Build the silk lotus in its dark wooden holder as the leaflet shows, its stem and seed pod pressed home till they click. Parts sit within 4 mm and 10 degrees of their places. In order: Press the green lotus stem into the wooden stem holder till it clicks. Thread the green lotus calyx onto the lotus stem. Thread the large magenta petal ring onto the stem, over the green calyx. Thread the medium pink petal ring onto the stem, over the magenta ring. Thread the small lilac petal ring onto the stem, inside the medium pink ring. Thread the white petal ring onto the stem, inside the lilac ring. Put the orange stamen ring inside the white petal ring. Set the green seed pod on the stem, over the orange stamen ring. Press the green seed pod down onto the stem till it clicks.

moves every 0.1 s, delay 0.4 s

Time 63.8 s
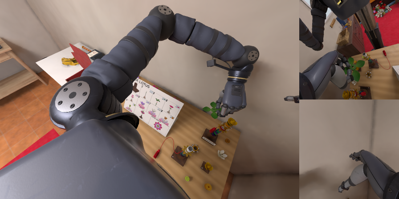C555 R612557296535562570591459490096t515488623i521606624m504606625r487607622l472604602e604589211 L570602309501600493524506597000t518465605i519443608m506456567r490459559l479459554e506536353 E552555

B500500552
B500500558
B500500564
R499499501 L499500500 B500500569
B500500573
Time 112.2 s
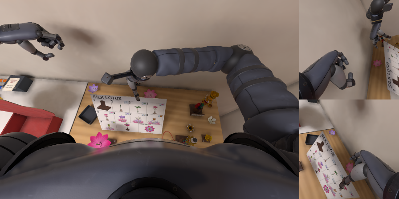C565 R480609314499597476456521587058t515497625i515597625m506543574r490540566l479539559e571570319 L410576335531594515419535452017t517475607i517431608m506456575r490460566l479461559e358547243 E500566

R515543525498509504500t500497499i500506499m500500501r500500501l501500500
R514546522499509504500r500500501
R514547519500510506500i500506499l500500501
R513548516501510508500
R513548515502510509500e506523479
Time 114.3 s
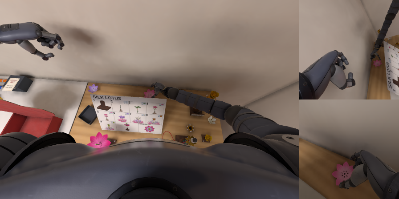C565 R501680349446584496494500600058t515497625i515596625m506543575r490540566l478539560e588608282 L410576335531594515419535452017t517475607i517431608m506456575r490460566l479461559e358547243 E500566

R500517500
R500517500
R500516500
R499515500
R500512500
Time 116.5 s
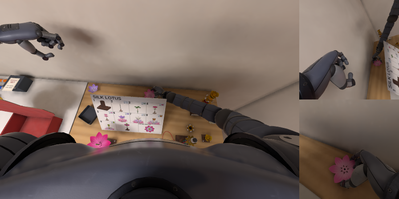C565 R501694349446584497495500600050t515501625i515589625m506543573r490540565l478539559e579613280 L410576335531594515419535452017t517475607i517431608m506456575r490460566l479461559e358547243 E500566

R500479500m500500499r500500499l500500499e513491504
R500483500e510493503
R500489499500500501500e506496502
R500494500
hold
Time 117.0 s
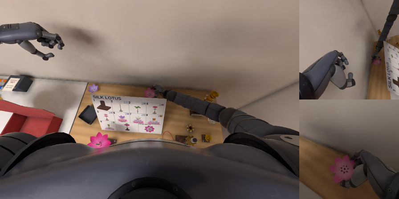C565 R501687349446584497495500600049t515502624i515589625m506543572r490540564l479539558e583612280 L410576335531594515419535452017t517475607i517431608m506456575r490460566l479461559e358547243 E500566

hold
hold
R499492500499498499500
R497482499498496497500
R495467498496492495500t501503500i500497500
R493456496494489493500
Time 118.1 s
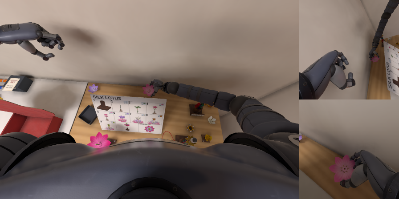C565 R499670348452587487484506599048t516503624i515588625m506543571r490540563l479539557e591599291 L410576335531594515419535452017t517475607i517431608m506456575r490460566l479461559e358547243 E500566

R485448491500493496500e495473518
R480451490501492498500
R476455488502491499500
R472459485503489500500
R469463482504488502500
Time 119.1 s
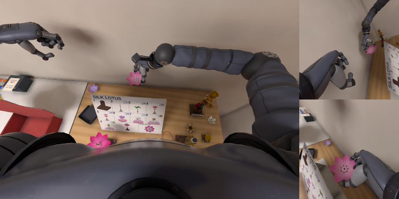C565 R480616336472592473453511588047t516503624i515588625m506543571r490540563l479539557e586569314 L410576335531594515419535452017t517475607i517431608m506456575r490460566l479461559e358547243 E500566

R478504461497485508500
R477510461498484506500
R477516462500483503500e478510502
R477523464502482501500e473509503
R477527465503482499500e469510502
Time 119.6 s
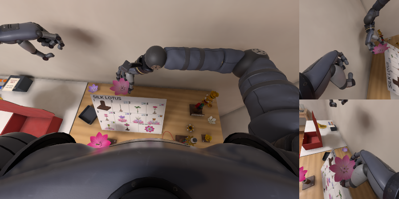C565 R465609317469588464430504571047t515504624i515587625m506543571r490540563l479539557e579571316 L410576335531594515419535452017t517475607i517431608m506456575r490460566l479461559e358547243 E500566

R477530465503483498500e466511501
R477530465503483498500
R478530466504483498500t501503501
R480528469504484498500
R485521476503488499500
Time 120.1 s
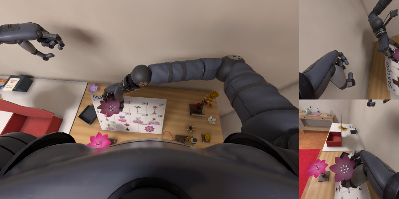C565 R453619296478587456410500544046t515504624i515587625m506543571r490540563l479539557e566577317 L410576335531594515419535452017t517475607i517431608m506456575r490460566l479461559e358547243 E500566

R491512485502493499500e484509494
R497506494501497499500
R500501498500499500500
hold
hold
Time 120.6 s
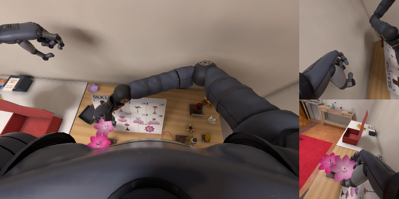C565 R442634279495590458401501516045t515505625i515587625m506543571r490540563l479539557e547582315 L410576335531594515419535452017t517475607i517431608m506456575r490460566l479461559e358547243 E500566

hold
hold
R498500496e498505497
R494500490501500500500e494511493
R489500482502500500500e488520486
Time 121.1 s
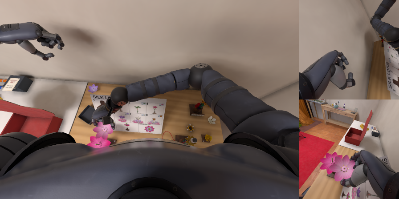C565 R441636277497591458401502513045t515505625i515587625m506543571r490540563l479539557e544584314 L410576335531594515419535452017t517475607i517431608m506456575r490460566l479461559e358547243 E500566

R484500475503500500500e483527479
R481500470503500500500e480530473
R481501470503500500500e479529471
R486504477503500500500e484525473
R492507486e491520477
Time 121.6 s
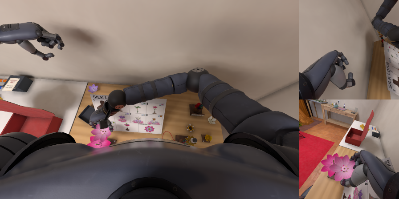C565 R438636273497591459401502513045t515505625i515587625m506543571r490540563l479539557e542589310 L410576335531594515419535452017t517475607i517431608m506456575r490460566l479461559e358547243 E500566

R497508494e497514484
R500506499e500510490
Re501505495
R500501500
hold
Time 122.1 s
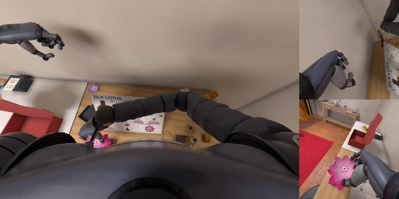C565 R430638260497593464401502513045t515505625i515587625m506543571r490540563l479539557e533604297 L410576335531594515419535452017t517475607i517431608m506456575r490460566l479461559e358547243 E500566

hold
R501500499e500503497
R501501499e500506493
R501502499e501507491
R501503500e501506492
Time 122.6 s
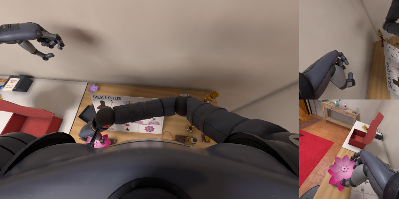C565 R430640260497593464401501513045t515505625i515586625m506543571r490540563l479539557e533606294 L410576335531594515419535452017t517475607i517431608m506456575r490460566l479461559e358547243 E500566

R501505500e501504494
R501506500e500503497
R500505500
R500503500i500497501
hold
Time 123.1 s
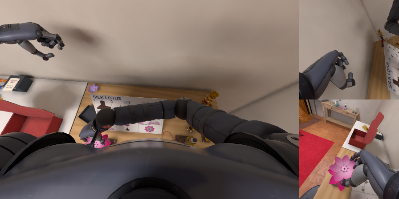C565 R430640259497593464401501513045t515505625i515586625m506543571r490540563l479539557e533609290 L410576335531594515419535452017t517475607i517431608m506456575r490460566l479461559e358547243 E500566

hold
Ri500498500
hold
hold
hold
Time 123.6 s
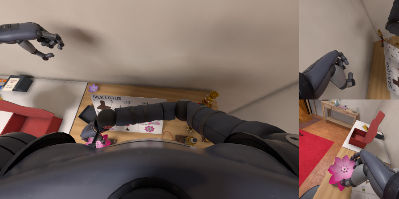C565 R430642259497593464401501513044t516505625i515586626m506543571r490540563l479539557e534610289 L410576335531594515419535452017t517475607i517431608m506456575r490460566l479461559e358547243 E500566

R501500500
hold
hold
R501502500t499501500
R501504500
R501508500
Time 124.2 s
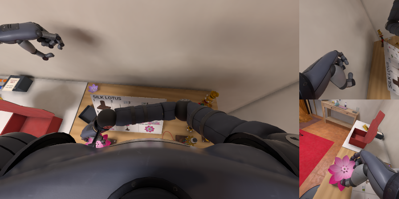C565 R430642259497593464401501513044t516506625i515586626m506543571r490540563l479539557e534610289 L410576335531594515419535452017t517475607i517431608m506456575r490460566l479461559e358547243 E500566

R500511500
R500512500
R501512500
R501510501500500499500
R502509501e501505493
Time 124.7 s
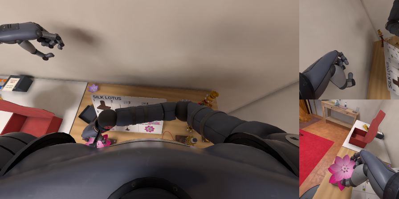C565 R430644260497593464401501513044t515506625i515585626m506543571r490540563l479539557e534610289 L410576335531594515419535452017t517475607i517431608m506456575r490460566l479461559e358547243 E500566

Re501505492
R502507502
hold
hold
R502505502
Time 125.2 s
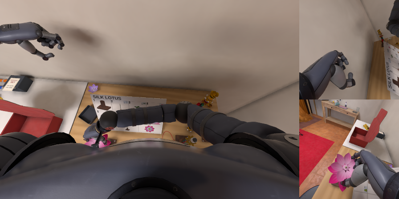C565 R429648259496593464401501513045t515505625i515587625m506543571r490540563l479539557e534612287 L410576335531594515419535452017t517475607i517431608m506456575r490460566l479461559e358547243 E500566

R502504502
R502501503
R502497503
R502494503
R502493503
R501499503
R501507502
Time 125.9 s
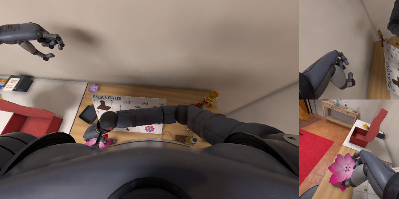C565 R430648259497593464401501513046t516505625i515588625m506543571r490540563l479539557e535612286 L410576335531594515419535452017t517475607i517431608m506456575r490460566l479461559e358547243 E500566

R501511501
R502515501
R502515502
R503515503
hold
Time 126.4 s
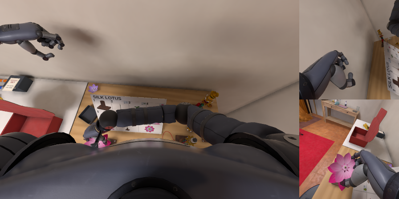C565 R430647260497593464401502513046t516505625i515587625m506543571r490540563l479539557e535612286 L410576335531594515419535452017t517475607i517431608m506456575r490460566l479461559e358547243 E500566

hold
R503514502
hold
hold
R504512503
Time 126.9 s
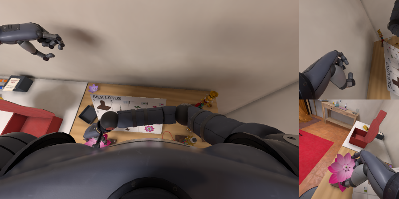C565 R429649260494593465401499512046t516505625i515588625m506542570r490540563l479539557e534613286 L410576335531594515419535452017t517475607i517431608m506456575r490460566l479461559e357547243 E500566

R504510503
R504507503
R503503504
R503500504
R503498503
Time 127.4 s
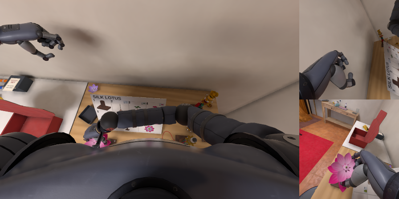C565 R429649260495594465401499512046t516504625i515588625m506542570r490540563l479539557e535613286 L410576335531594515419535452017t517475607i517431608m506456575r490460566l479461559e357547243 E500566

R503501503
R502506503
R502512503
R503516503
R504518503
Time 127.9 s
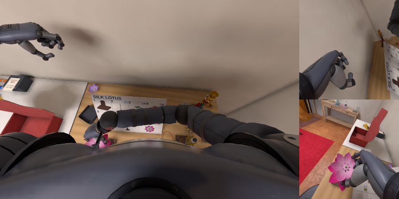C565 R430648260497593464401502513047t516504625i515589625m506543571r490540563l479539557e535612286 L410576335531594515419535452017t517475607i517431608m506456575r490460566l479461559e358547243 E500566

R504520503
hold
hold
R505518503
R505517503
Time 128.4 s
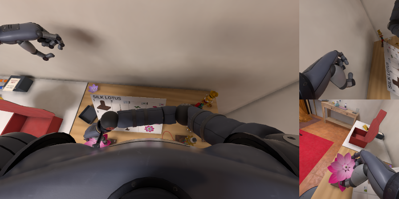C565 R429649260494594465401499513047t517504625i515588625m506543570r490540562l479539557e534613286 L410576335531594515419535452017t517475607i517431608m506456575r490460566l479461559e357547243 E500566

R505514503
R505511503
R505508503
R504505503
R504504504
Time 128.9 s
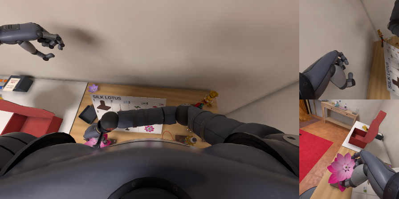C565 R429649260494594466401498512047t517503625i515588625m506543570r490541562l479539557e535613286 L410576335531594515419535452017t517475607i517431608m506456575r490460566l479461559e357547243 E500566

R504503504
R504508503
R503514503
R504518503
R504522503
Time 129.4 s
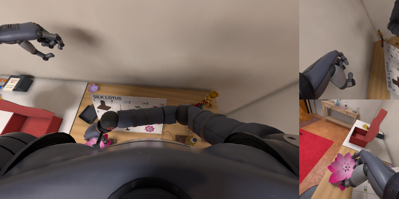C565 R430649260496594465401501513047t517504625i515589625m506543571r490540563l479539557e536613286 L410576335531594515419535452017t517475607i517431608m506456575r490460566l479461559e358547243 E500566

R505524503
R505525503
hold
hold
hold
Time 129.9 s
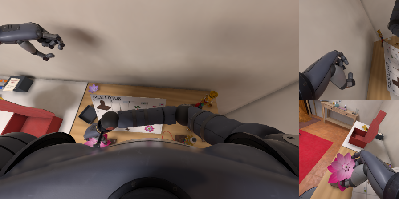C565 R428649260493594466401498513048t517503625i515588625m506543570r490541561l479539557e534613286 L410576335531594515419534452017t517475607i517431608m506456575r490460566l479461559e357547244 E500566

R506523502
R506522502
R506519503
R506516503
R506513503
R506509503
R506507503
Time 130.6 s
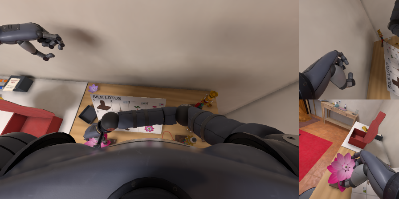C565 R428649260493594467401497513048t517502625i515588625m506543570r490541561l479539557e535613286 L410576335531594515419534452017t517475607i517431608m506456575r490460566l479461559e357547243 E500566

R505506503
R505511503
R504516503
R505521504
R505525504
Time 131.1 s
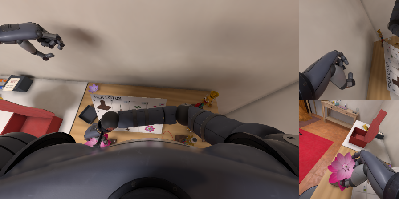C565 R430649260495594466401500513048t517503625i515589625m506543571r490540562l479539557e536613286 L410576335531594515419535452017t517475607i517431608m506456575r490460566l479461559e358547243 E500566

R505527504
R506528504
hold
R507528504
R498501502499500500500
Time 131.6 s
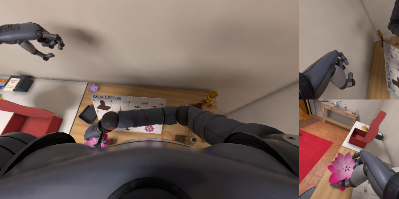C565 R429650261493594466401497513048t517503625i515588625m506542570r490541562l479539557e535613286 L410576335531594515419535452017t517475607i517431608m506456575r490460566l479461559e357547244 E500566

hold
R497503503497500499500
hold
Rt500505500
hold
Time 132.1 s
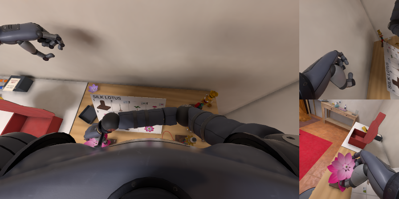C565 R429649260492595469401495512048t517503625i515588625m506543570r490541563l479539557e535614285 L410576335531594515419535452017t517475607i517431608m506456575r490460566l479461559e357547244 E500566

hold
R500503503
hold
hold
R501502503
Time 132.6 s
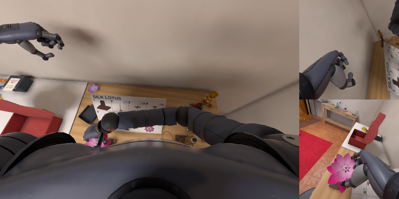C565 R428649260492594467401496512046t517504624i515587625m506543571r490540562l479539557e535614285 L410576335531594515419535452017t517475607i517431608m506456575r490460566l479461559e358547243 E500566

R500501503
R500498503
R501495503
R501493503
R502492503
R501492502
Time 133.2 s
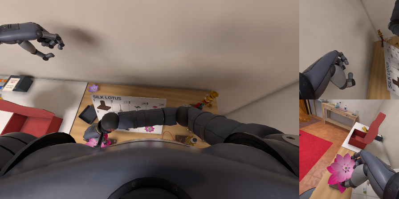C565 R429649260492594467401496512046t517504624i515586625m506543571r490540563l479539557e536614285 L410576335531594515419535452017t517475607i517431608m506456575r490460566l479461559e358547243 E500566

R501495501
R501501501
R501508501
R501512500
R501513501
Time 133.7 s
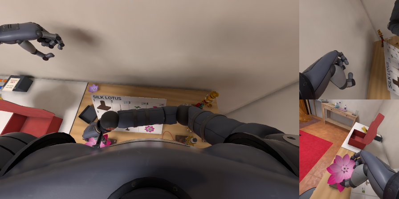C565 R429646260493594467401496512046t517504624i515587625m506543571r490540563l479539557e536613285 L410576335531594515419535452017t517475607i517431608m506456575r490460566l479461559e358547243 E500566

R501512501
R502512502
hold
Rt498503500
hold
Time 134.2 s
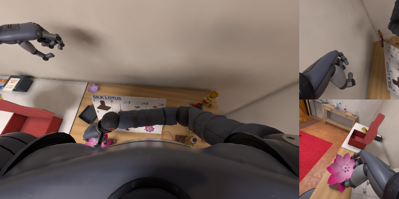C565 R429648260491594467401495512046t518504624i515587625m506543571r490540563l479539557e536614285 L410576335531594515419535452017t517475607i517431608m506456575r490460566l479461559e358547243 E500566

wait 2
R503509502
R503506502
R503503502
R503500502
R503497502
R503496502
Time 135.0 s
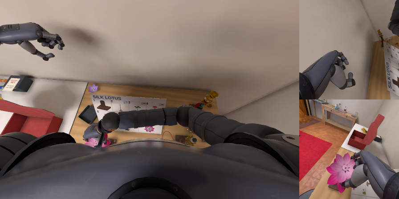C565 R428648260490594468401494512046t517504624i515587625m506543571r490540563l479539557e536614285 L410576335531594515419535452017t517475607i517431608m506456575r490460566l479461559e358547243 E500566

R503498502
R502504501
R502510501
R502514501
R503517502
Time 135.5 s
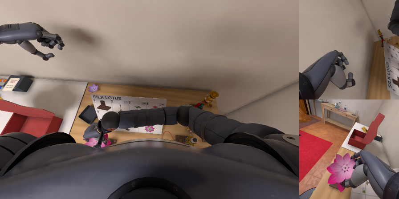C565 R430647260492594467401496512046t517504624i515588625m506543571r490540563l479539557e537614285 L410576335531594515419535452017t517475607i517431608m506456575r490460566l479461559e358547243 E500566

R504517502
R504518502
R504518502
hold
hold
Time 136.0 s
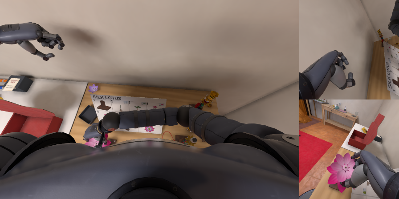C565 R429649260490594467401494512046t517505624i515588625m506543570r490540563l479539557e536614285 L410576335531594515419535452017t517475607i517431608m506456575r490460566l479461559e358547243 E500566

hold
R504516503
R504515503
R503512503498501497500
R503510503498500498500
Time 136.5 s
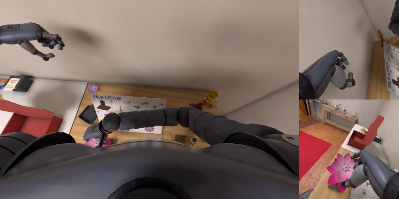C565 R428649260489594469401493512046t517504624i515587625m506543570r490541562l479539557e536614284 L410576335531594515419535452017t517475607i517431608m506456575r490460566l479461559e357547243 E500566

R502507503498500499500
R501505503
R501503503
R501503503499500499500
hold
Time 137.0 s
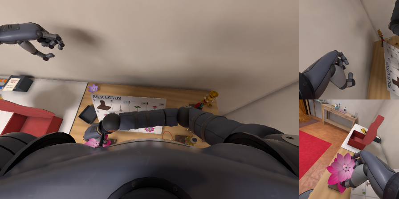C565 R429649260489595469401493512046t517504624i515587625m506543570r490541562l479539557e537614284 L410576335531594515419535452017t517475607i517431608m506456575r490460566l479461559e358547243 E500566

hold
R501503503t498502500i500498500
Rt499501500i500499500
Rt500499500i500501500
Rt500498500i500502500
Rt500497500i500504500
Rt499496500i500504500
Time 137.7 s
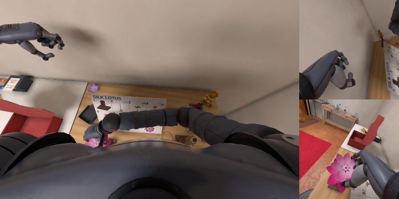C565 R429649260490595469401493512047t518503624i515587625m506543571r490540563l479539557e537614284 L410576335531594515419535452017t517475607i517431608m506456575r490460566l479461559e358547243 E500566

Rt498489500i500512500m500500502r500500502l500500501
Rt497487498i500512499m500500503r500500503l500500502
Rt496490497i500507499m500500503
Rt496495498m500501503r499500504
Rt499501501l500500501
Rt501504502m500501502
R502504501r500500503
